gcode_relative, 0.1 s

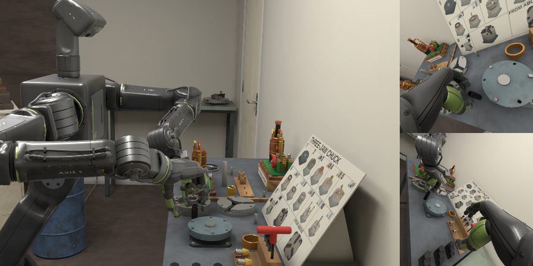R 363 -336 201, 28 31 -91, 61 68 41, 66, tips 15 6 124, 24 87 125, 7 87 125, -10 40 66, -21 39 59. L 385 -21 78, 0 0 -100, -86 -50 0, 32, tips 15 -23 124, 23 -70 125, 6 -70 125, -10 -40 66, -21 -39 60. Base. Camera 354 -1243 546, 3 98 -21, 100 -3 3

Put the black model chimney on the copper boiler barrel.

T1 G91 G1 X0.0 Y0.0 Z0.0 A0.0 B0.0 C0.0 S66.2
T2 G91 G1 X0.0 Y0.4 Z-6.3 A0.0 B0.0 C0.0 S31.9
